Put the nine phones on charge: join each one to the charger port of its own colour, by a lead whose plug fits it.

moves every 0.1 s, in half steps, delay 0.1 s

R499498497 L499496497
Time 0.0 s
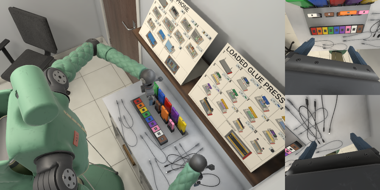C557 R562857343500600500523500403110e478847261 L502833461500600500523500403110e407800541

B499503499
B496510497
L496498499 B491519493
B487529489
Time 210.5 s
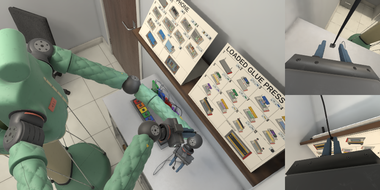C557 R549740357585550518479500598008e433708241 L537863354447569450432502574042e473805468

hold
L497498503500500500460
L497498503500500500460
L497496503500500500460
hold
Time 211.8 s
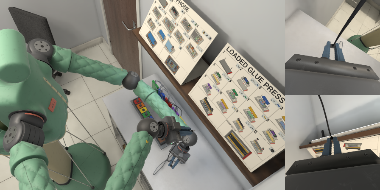C557 R546747363583553517480500598008e439707245 L532863358457575450420495560015e472807482

R459576607501520530500e603474595 L427478573533434498500
R465580602509528533500e606486603 L424474571532432499500
R475590593516534532500e605510602 L424474571530430499500
R488592583523538530500e593530593 L428472571529430498500
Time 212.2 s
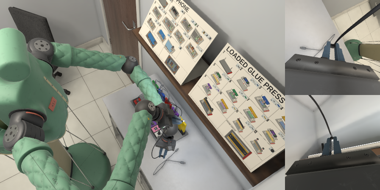C557 R538764384572569506495496600008e458702263 L518859373482587455402488516015e469803510

R494602577531540531500e583554581 L430470572529428496500
R500602568536540529500e568568564 L432470572527428495500e485492550
R504606563541540528500e557580554 L433470575526426493500
R508608559542540531500 L437472576523424490500
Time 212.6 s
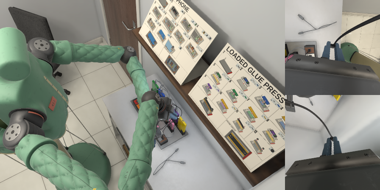C557 R537784400557582503525479595008e474710279 L504854387504595469407493465015e466799525

R512606554544538532500 L446474574520424486500
R515608546545538534500 L454480575519422484500
R513608544546536537500e519604518 L466490573517422479500
R514610542546532541500 L477500572514420473500
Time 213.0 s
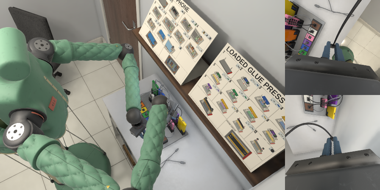C557 R540807411539591516556463574008e481729285 L493849402524597491439508421015e461801531

R513608539544530542500 L493518570510422469500
R511606538543528544500 L508538563505426465500
R508606540542526548500e502618524 L523560558500430461500e466552500
R509604538541522550500e499622532 L536580552496438460500e462552498
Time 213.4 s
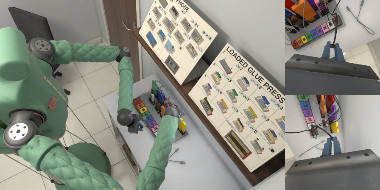C557 R542831419516591538582466546008e482750287 L491852416542589516492521403015e455809532

R505606543540518554500e496632544 L544600547492446460500e458556497
R497602546538514553500e492640555 L545610539489456466500e457556494
R490596548530512546500e492628561 L548612537488462470500e460552493
R487576546516506525500e498590557 L550600538487470472500e464544495
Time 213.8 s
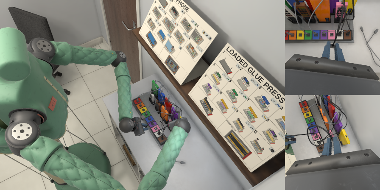C557 R544853428489578561596491528008e480775293 L500872425555577531535512407015e447821532

R485552539505502508500e503554548 L552576537491480479500e475528497
R485532528502500501500e505534538 L553540535495490490500e493506502
R492514516 L545510528e505490504
R495506507 L530500518e507490503
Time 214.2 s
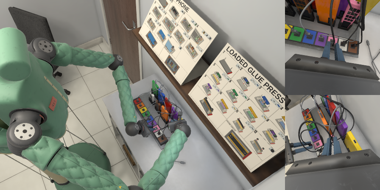C557 R542866435482572567597501525008e480787300 L511887432561571536551500414015e442826532

L515500510
R498498499
L499498502
hold
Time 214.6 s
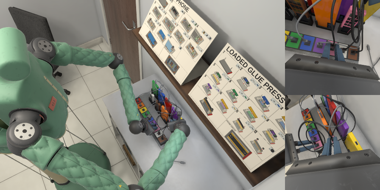C557 R541867436482572568597500525008e480787301 L515888435560571536551500414015e442825533

hold
hold
hold
hold
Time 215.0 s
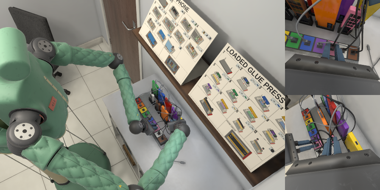C557 R541867436482572567597500525008e480787301 L515888435560571536551500414015e442825533

hold
hold
hold
hold
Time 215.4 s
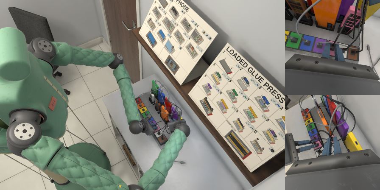C557 R541867436482572567597500525008e480787301 L515888435560571536551500414015e442825533

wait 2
R499498504 L500502500499500497500
R499500504501500498500 L501504498500502496500
R499504504 L499506497500502496500
R499504502 L498504499
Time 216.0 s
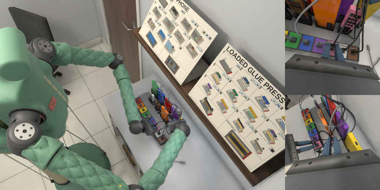C557 R541867436483572568597500525008e480788301 L515889435562570535550500414015e442825533

R499504502 L497506501
R498504499 L497504501
R497504501 L497504501
R497504501 L497504501
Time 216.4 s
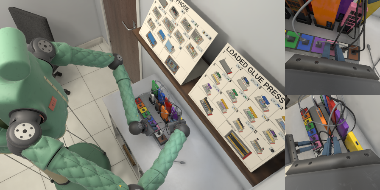C557 R541869436483572568597500525008e479789302 L515890435562570535550499413015e441826532

R497504501500500500500 L497504501
hold
hold
R497512503498500499500 L499510502499500502500
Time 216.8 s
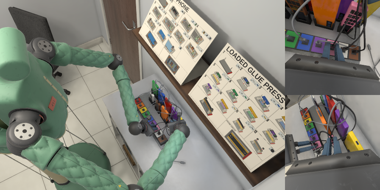C557 R541869436483571568597500525008e479790302 L515891435563569535550499413015e441826532

R497522503496500499500 L501520503499500504500
R496526505494500500500 L503526503
R495530507492500499500 L505526504496500505500e503502493
R495530507492500499500 L505522504
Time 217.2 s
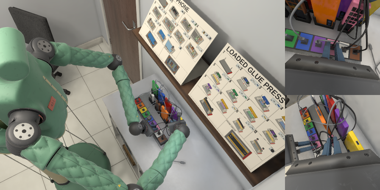C557 R542870437483571568597499525008e479790303 L515892435562570535550499413015e441827532

hold
hold
R497520503
R496510500497500501500 L501512503497500501500
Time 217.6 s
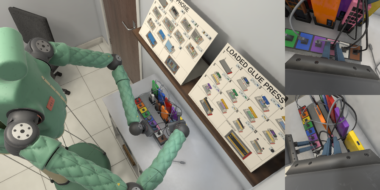C557 R542871437484572567597499525008e480791304 L515892435562570535550499414015e441826531

R496500499502500501500 L499502502501500498500
R496498499e501502503 L497500501
Re505496508
hold
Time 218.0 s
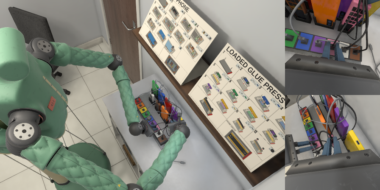C557 R542871437482571568597500525008e479791303 L515892435562570536551499414015e441827531

L499500502
R496498500498500499515 L499500502498500499510
L499500502498500499508
hold
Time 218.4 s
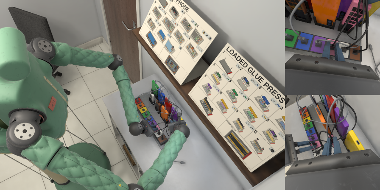C557 R542871436483571568597500525008e479790303 L515892435562570536550499414021e441827532

L498496499
L496494499
R499490497 L491490496
R502480490502500501500 L485482494
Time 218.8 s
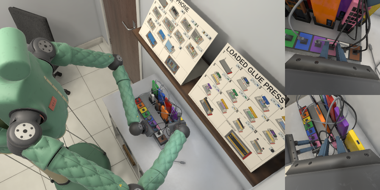C557 R542871436483572568597500525023e479790302 L515893434562570535550499414023e441827532

R505466476 L475470488
R508456462 L464456482e509496493
R511438449 L452440473e512494490
R513426439501498496500 L446426469501502498500e515492489
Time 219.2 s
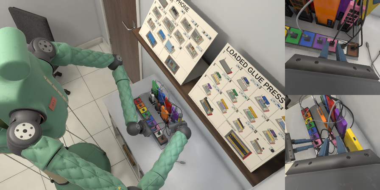C557 R543866432483571568597500525023e478787298 L511887432562570535550499414023e441827532

R511412427511488489500 L447406465501506496500e519488490
R505408420522476481500 L456388464500510496500e526478493
R498410420536468469500 L471370463498514493500e534464496
R490428430542464456500 L488366463498520493500e542454497
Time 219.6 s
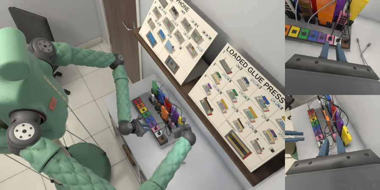C557 R545849417482567572594491532023e473782285 L501869425565569532547498412023e445824531

R486458441545464444500 L504372455498528493500e547446494
R485486456541466437500 L512390445498532495500e547448488
R486514465534472427500 L518422430498530495500e545460472
R487534472525480422500 L518460424497524497500e537478459
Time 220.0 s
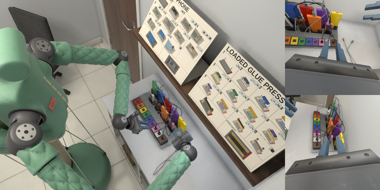C557 R544839404484550585573448545023e460791273 L501843415573566519530494405023e453814530

R490552475514486418500 L511480442497516497500
R491564477504490416500e449556489 L503486469
R492574482490492419500e459540491 L497492492
R491572484481494422500e468526490
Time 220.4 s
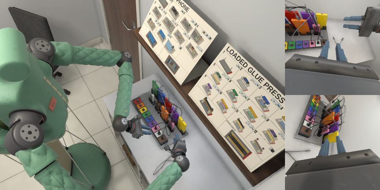C557 R542850398500544590526414543023e447803267 L504837403576565509518493402023e459811523

R492576482470494422500e476516491
R491574479464492426500e486502491
R491570477456488430500e499490491
R490566477452486435500e514474492
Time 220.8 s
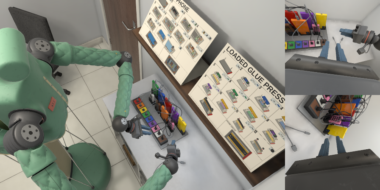C557 R541865394523554581477422558023e441804263 L504837403576565509518492402023e459811523

R486556480451484443500e522470498
R486548480453482450500
R487548484451478454500
R492554488447474454500
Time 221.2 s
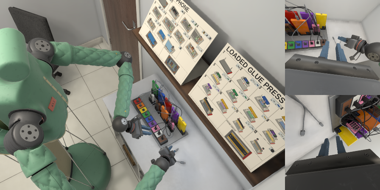C557 R539878389540565565443462573023e442800261 L504837403576565509518492402023e459811523

R499552497453476461500
R509542510474488477500e526514533
R511530515490496492500e534500530
R509514510
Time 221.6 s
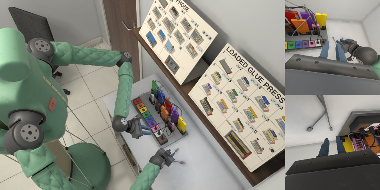C557 R539888388549570552428499569023e442805264 L504837403576565509518492402023e459811523

hold
R497498501
hold
hold
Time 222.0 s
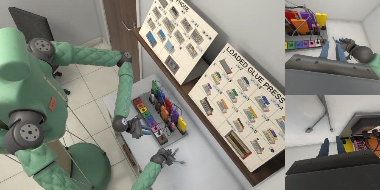C557 R541891389549571551427500569023e444804266 L504837403576565509518492402023e459811523

hold
hold
hold
L499498504
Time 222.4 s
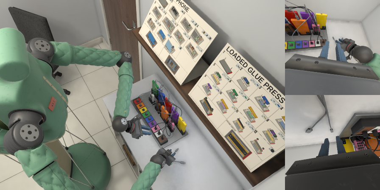C557 R540891389549571551427500569023e444804266 L504837403576565509518492402023e459811523

hold
R497498501
hold
hold
R508510514500502500500
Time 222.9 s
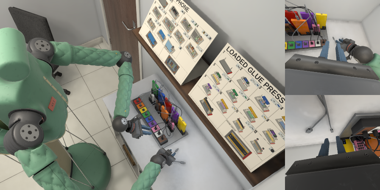C557 R541891389549571551427500569023e444804266 L504837403576565509518492402023e459811523

R519522522500504500500
R523530528500504500500
R522532526500504500500
R520534525
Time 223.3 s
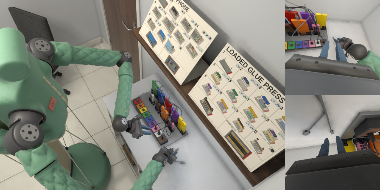C557 R545896393550571550429500570023e447808271 L504837403576565509518492402023e459811523

R517532522500502500500 L497498501
R514530518
R510526514e525508535
R505512508e523498524
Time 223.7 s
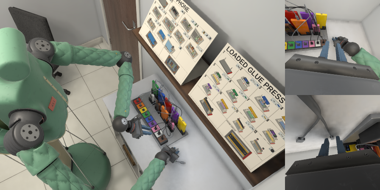C557 R549904397550571550430500571023e449813278 L504837403576565509518492402023e459811523

R502504505
hold
hold
R500504504500500500477 L499498502500500500519
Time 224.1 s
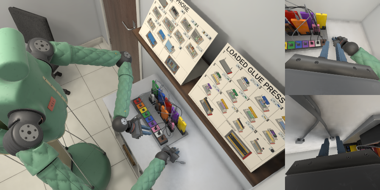C557 R549904397551571550430500571023e451812279 L504837403576565509518492402023e459811523

hold
hold
hold
hold
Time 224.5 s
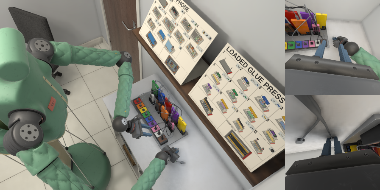C557 R549904397551571549430500572011e451812279 L504838403576565509518493402042e459811523

hold
R496502505 L496498500
R494492504 L492506493500502500500
R493478502 L484520479501504503500
R496452500 L470540456502510505500e502518467
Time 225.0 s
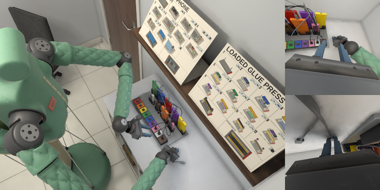C557 R549903398551571550430500572011e451812279 L503839402576565508517493402042e459811523

R496432500 L454560435506518507500e503522454
R496408500501502498500 L448576422508526507500e501524451
R497388501502506494500 L453588420507532509500e499524452
R496374500502510488500 L492588443505524508500e499518470
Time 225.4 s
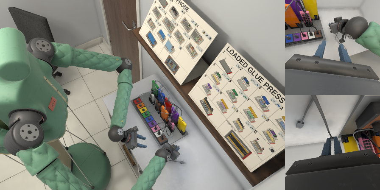C557 R549888397552570549431500572011e451807275 L495852388573568501503498400042e459816514

R494364498505516482500 L528582470502514505500e499512480
R493360495506522479500 L538556491501506503500
R493358491509526478500 L524528498
R487358489509530478500 L510506502
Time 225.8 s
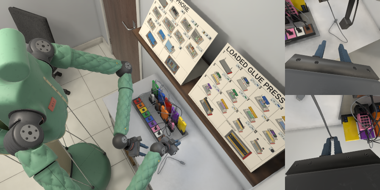C557 R548861396565561544441505580011e446805268 L499867382570571496494500400042e459819509

R483360483509532478500e472522494
R479360481510534480500 L497496501
R477362481510536485500
R478360479509536488500
